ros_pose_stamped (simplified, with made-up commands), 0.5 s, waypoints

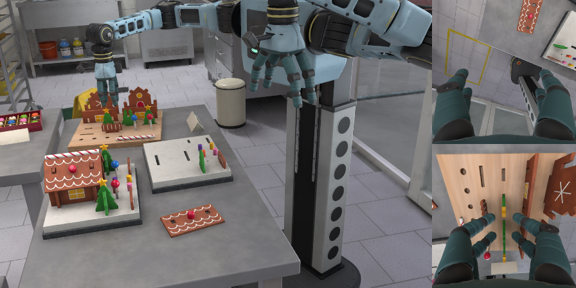R 459 -415 115, 0 0 -100, -47 -88 0, 27, tips 18 -22 131, 19 22 131, -19 21 131, -19 -22 131. L 358 327 301, 0 0 -100, 0 -100 0, 112, tips 19 66 131, 19 -66 131, -19 -66 131, -19 66 131. Base. Camera 916 945 563, -49 -77 -41, -83 56 -4
right_pose: {position: {x: 0.4589, y: -0.4147, z: 0.1150}, orientation: {x: 0.970, y: -0.243, z: -0.001, w: 0.000}}
right_gripper: {position: 0.0272}
right_thumb: {thumb_x: 0.0185, thumb_y: -0.0216, thumb_z: 0.1309}
right_index: {index_x: 0.0186, index_y: 0.0219, index_z: 0.1310}
right_middle: {middle_x: -0.0186, middle_y: 0.0213, middle_z: 0.1315}
right_ring: {ring_x: -0.0186, ring_y: -0.0215, ring_z: 0.1312}
left_pose: {position: {x: 0.3581, y: 0.3269, z: 0.3008}, orientation: {x: -1.000, y: 0.000, z: 0.000, w: 0.000}}
left_gripper: {position: 0.1117}
left_thumb: {thumb_x: 0.0186, thumb_y: 0.0661, thumb_z: 0.1310}
left_index: {index_x: 0.0186, index_y: -0.0661, index_z: 0.1310}
left_middle: {middle_x: -0.0186, middle_y: -0.0661, middle_z: 0.1310}
left_ring: {ring_x: -0.0186, ring_y: 0.0661, ring_z: 0.1310}
base: {forward: 0.0000, left: 0.0000, turn_left: 0.000}

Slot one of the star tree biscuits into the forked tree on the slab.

right_pose: {position: {x: 0.4589, y: -0.4129, z: 0.1136}, orientation: {x: 0.970, y: -0.242, z: 0.001, w: 0.000}}
right_thumb: {thumb_x: 0.0184, thumb_y: -0.0216, thumb_z: 0.1315}
right_index: {index_x: 0.0186, index_y: 0.0221, index_z: 0.1310}
right_middle: {middle_x: -0.0186, middle_y: 0.0214, middle_z: 0.1314}
right_ring: {ring_x: -0.0186, ring_y: -0.0214, ring_z: 0.1315}
left_pose: {position: {x: 0.3580, y: 0.3268, z: 0.3008}, orientation: {x: -1.000, y: 0.000, z: 0.000, w: 0.000}}
base: {forward: 0.0000, left: 0.0001, turn_left: 0.000}
